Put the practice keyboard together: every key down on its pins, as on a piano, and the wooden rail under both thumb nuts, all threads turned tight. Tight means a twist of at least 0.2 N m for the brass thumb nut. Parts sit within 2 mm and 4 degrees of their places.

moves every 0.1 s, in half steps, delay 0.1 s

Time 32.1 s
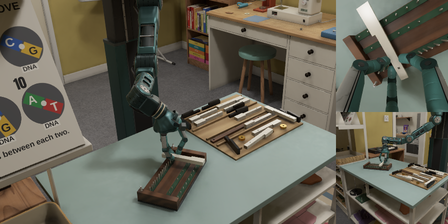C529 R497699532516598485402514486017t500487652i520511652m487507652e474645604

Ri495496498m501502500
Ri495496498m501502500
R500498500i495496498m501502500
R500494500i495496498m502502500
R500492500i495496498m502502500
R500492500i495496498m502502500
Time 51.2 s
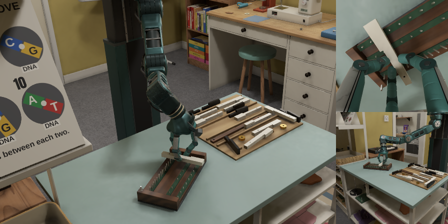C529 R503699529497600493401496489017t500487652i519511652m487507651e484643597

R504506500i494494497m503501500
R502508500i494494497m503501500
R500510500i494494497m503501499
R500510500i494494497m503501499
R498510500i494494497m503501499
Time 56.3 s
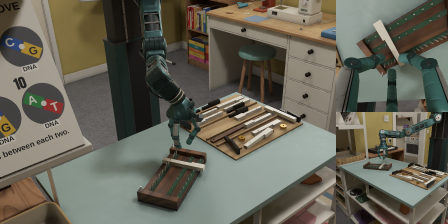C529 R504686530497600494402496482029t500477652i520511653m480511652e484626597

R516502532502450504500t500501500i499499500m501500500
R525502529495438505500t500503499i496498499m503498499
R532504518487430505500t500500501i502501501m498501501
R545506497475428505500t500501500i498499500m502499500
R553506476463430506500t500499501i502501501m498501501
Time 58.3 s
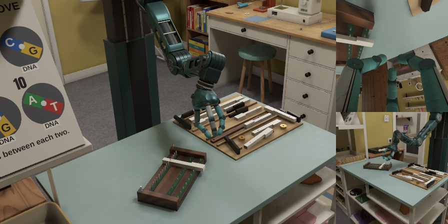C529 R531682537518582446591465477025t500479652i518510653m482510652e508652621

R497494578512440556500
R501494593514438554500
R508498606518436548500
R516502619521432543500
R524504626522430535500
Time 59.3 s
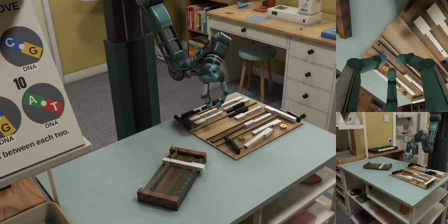C529 R538684594500599483555514583025t500479652i518510653m482510652e506671653

R501558581528470505500
R491560557524488505500
R487558539520500504500
R491550523
R495540511506504501500
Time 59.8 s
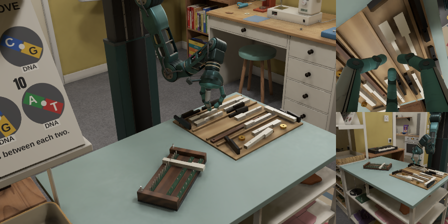C529 R537697611497600503539499592025t500479652i518510653m482510652e499674660

R498524504
hold
hold
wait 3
R500500500
hold
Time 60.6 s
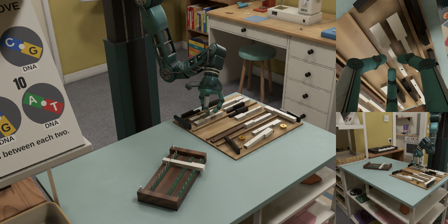C529 R536701612497600504540498592025t500479652i518510653m482510652e498675661

hold
hold
R502510500
R502520500
R500526500
R500524500500502502500
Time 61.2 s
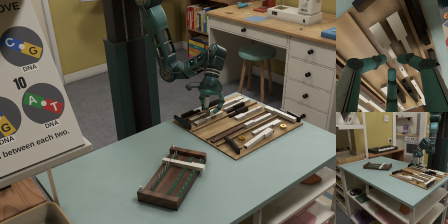C529 R536703612497600504540498592025t500479652i518510653m482510652e498675661

R500522500
R500522500
R500518500
R500514500
R500510500
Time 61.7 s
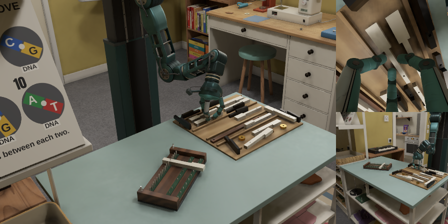C529 R536708612496600504541498591025t500479652i518510653m482510652e497675662

R500508500
hold
hold
Rt500502500i497498500m501499500
Rt500505500i495497500m503498500
hold
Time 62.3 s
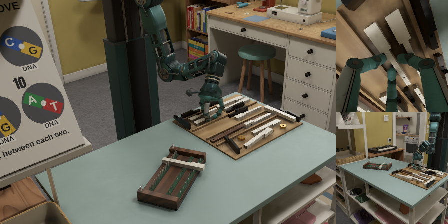C529 R536709612496600504541498591023t500480652i517510653m482510652e496675662

Rt500505500i495497499m503498500
Rt500499500i499500499m504498500
Rt500499500
Rm504498500
Rm502499500
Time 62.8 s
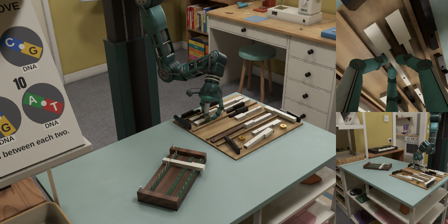C529 R536709612496600504541498591017t500483653i515509653m487508653e496675662

Rt500504499i495497498m504498498
Rt500505498i493496497m505497497
Rt500505498
hold
hold
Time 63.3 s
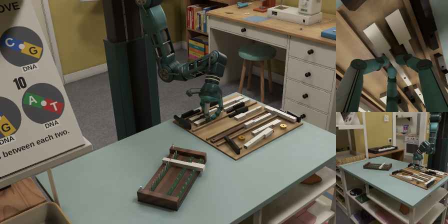C529 R536709612496600504541498591013t500486652i514508652m488507652e496675662

R500498500
R500492500
R500484500
R500476500
R500466500
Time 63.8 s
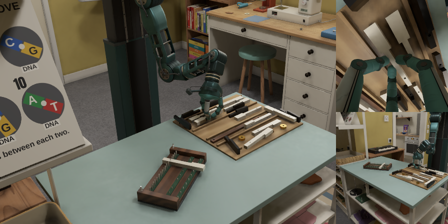C529 R536706612496600504541498591013t500486652i514508652m489507652e497675662

R503456494
R509446477492498497500
R513438455483502494500
R511432425475518493500
R503434402471538493500
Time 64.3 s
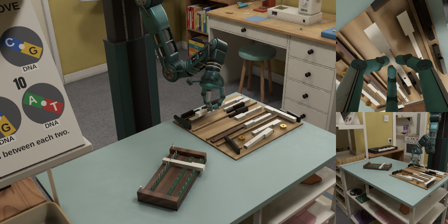C529 R538691603500600493545506589013t500486652i514508652m489507652e503672656

R492448382469558490500
R481466373469570486500
R475480368472576481500
R475490366473576475500
R481498371474574467500
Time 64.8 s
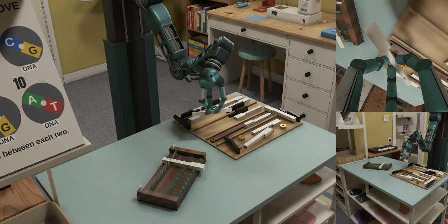C529 R534682570502595468588514546013t500486652i514508652m489507652e511663639

R486504378477572457500
R494508393480568449500
R503510406482564446500
R509510423487562442500
R512508435493564441500
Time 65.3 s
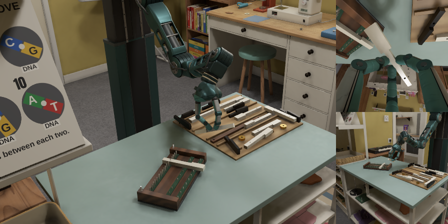C529 R534683542515584448596475488013t500486651i514508652m489507652e510653624

R510510449499564439500
R509510457503564442500
R504510466507566444500
R501506474512568447500
R494508481518570452500
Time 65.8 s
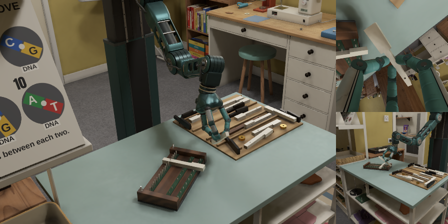C529 R535685531522576439552438441013t500486651i514508652m489507652e506647615

R487508486521570456500
R481508494527570459500
R474508499530572463500
R467508504534572468500
R463508510537572472500
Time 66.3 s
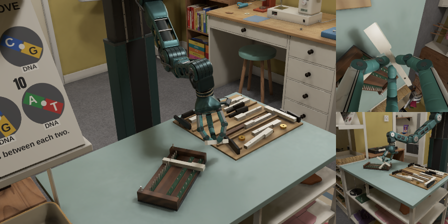C529 R530686530511584447483449416013t500486651i514508652m489507652e501641608

R454506515541574477500
R450504518543574481500
R443502526542574485500
R440502529543572491500
R443502525539572494500
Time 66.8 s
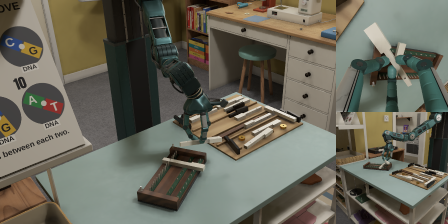C529 R516687537500597478426485435013t500486651i514508652m489507652e492636603

R448500516532574498500
R462508496519570496500
R477516475504564496500
R489534473496548496500
R492550481496530498500
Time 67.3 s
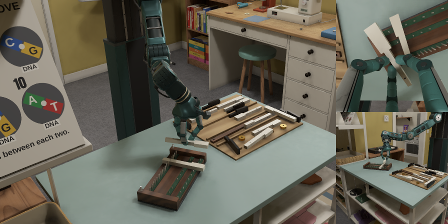C529 R508690535496600493401495484013t500486651i514508652m489507652e486636602

R497552492498514500500
R498542496
R500524498
hold
hold
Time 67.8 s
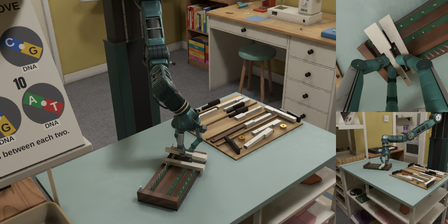C529 R507698534496600493401495490013t500486651i514508652m489507652e486637602

hold
R502506500
R502508500500502498500
R500508500
R498508500502502498500
R500508500
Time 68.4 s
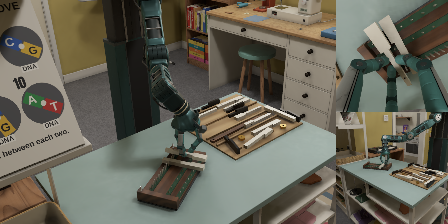C529 R507700534497600493400496491013t500486651i514508652m489507652e486636602

R500506500
R500508500
R500510500
R500512498
R500512500
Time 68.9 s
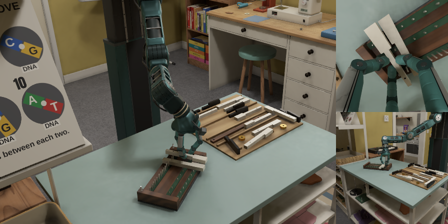C529 R507701534497600494400497492013t500486651i514508652m489507652e485636601

R500510500
R500510500
hold
hold
hold
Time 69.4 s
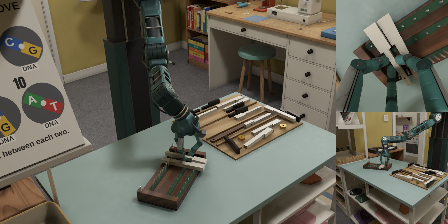C529 R507703534497600494400497492013t500486651i514508652m489507652e486635601

R500506500
R500510500
Rt500500499i496498498m501499499
Rt500497500i500500499m497502500
Rt500494501i503502500m494503501
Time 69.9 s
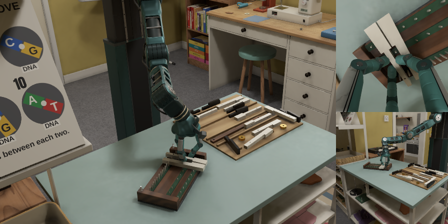C529 R507704534497600494400497492014t500485651i515508652m488507652e486635601

Rm494503501
Rt500496501m495503501
Ri503502501m498501501
R500498498
R500494498
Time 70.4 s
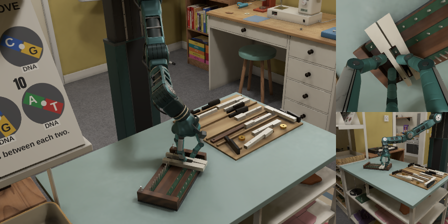C529 R507704534497600494400497492024t500479652i516510652m482510653e486635601

R500488500i503502501m501500499
R500484502t500501500i501500500
R500488500i499500500
hold
hold
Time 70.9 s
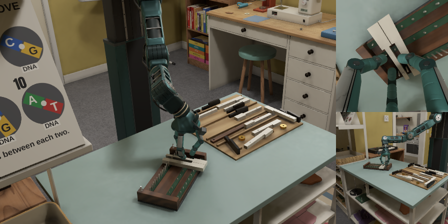C529 R507701534497600494400497492024t500480652i518510653m483510652e485636602

hold
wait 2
R500482500t500495500i503502500m496502500
R504462500
R513442506t500496500
R529432513502498498500
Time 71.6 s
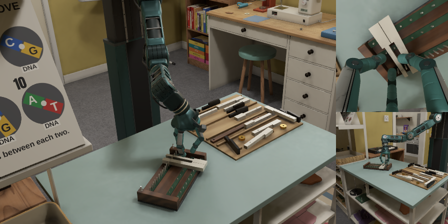C529 R508695534497600493400497492030t500476652i520512653m480512652e486637602

R559432525502496498500
R590438537504496498500
R611450547506496497500
R617458548506494497500
R621472550506494497500
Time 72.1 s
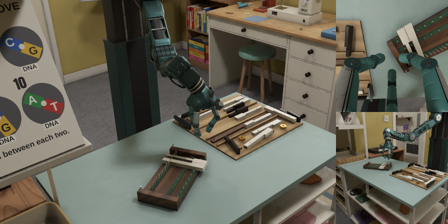C529 R527679543500600496401499488032t500476652i521512653m479512652e497638605

R621482550504494496500
R621492550505494495500
R617498548505494495500
R606502545506496497500
R592502539504496496500
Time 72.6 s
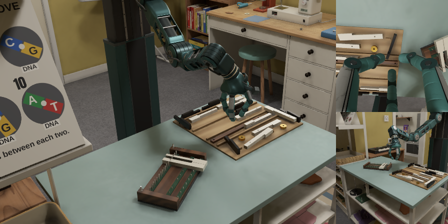C529 R558676555503600501401503483032t500476652i521512653m479512652e513636609

R577502531502496496500
R563502526502498496500
R548500520502498496500
R535502514
R519502508
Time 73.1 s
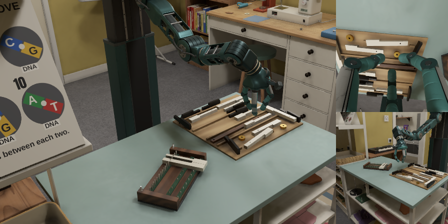C529 R575676563505600504402505481032t500475652i521512653m479512652e521632612

hold
hold
hold
R500506500
R500518500e500514500
R500534500e500530500
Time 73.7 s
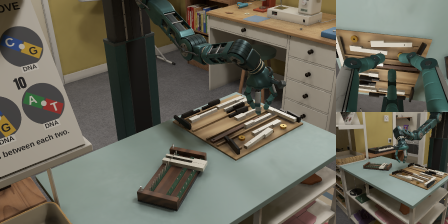C529 R577676563505600504402506481032t500475652i521512653m479512652e521633612

R500548500e500542500
R500554498e500544500
R500554500e500544500
R500548500e500542500
R500542500e500540500
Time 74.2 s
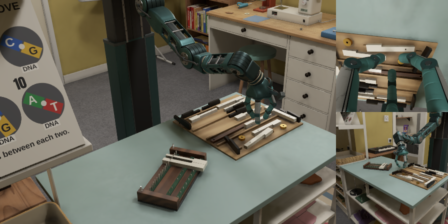C529 R577688563505600504402506481032t500475652i521512653m479512652e521644612

R500538500e500540498
R500542500e500542498
R500544500e500542498
R500540500e500540498
R500526500e502532498
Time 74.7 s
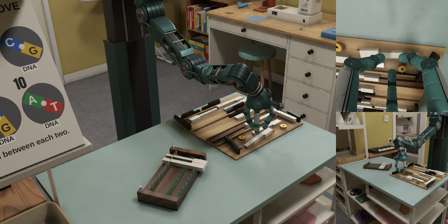C529 R577699563505600504402506481032t500476652i521512653m479512652e521655612

hold
hold
R500502500
hold
hold
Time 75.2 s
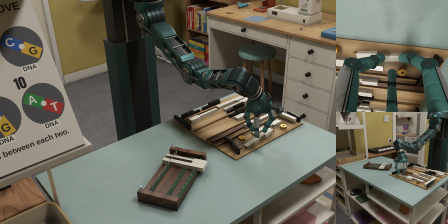C529 R577700563505600504402506481032t500475652i521512653m479512652e521657612

R498512498
R498520498
R498524498
R498524498
R498524500
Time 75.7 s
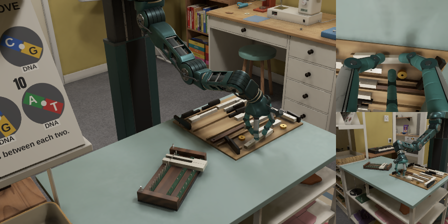C529 R577704563505600504402506481032t500475652i521512653m479512652e520658612

R500522500
R500518500
R500514500
R500512500
hold
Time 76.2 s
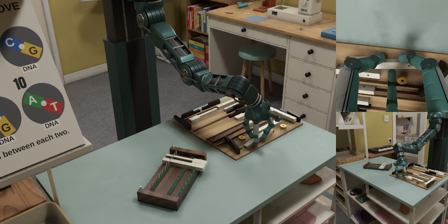C529 R576708563505600504402506481032t500476652i521512653m479512652e520658612

hold
R500502500
Rt500505500i495497500m504498500
hold
Rt500505500i495497500
Rt500505500i495497500m504498500
